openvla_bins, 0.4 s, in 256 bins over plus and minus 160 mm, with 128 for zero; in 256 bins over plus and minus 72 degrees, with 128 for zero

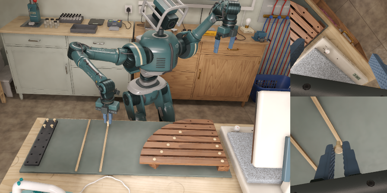R -192 126 1307, -6 83 55, 97 19 -18, 15. L 416 -256 1343, -5 84 54, 81 -29 52, 110. Base. Camera 952, 5 -83 -55

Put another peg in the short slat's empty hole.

204 130 131 129 107 115 0 128 128 128 128 128 128 255 128 128 128
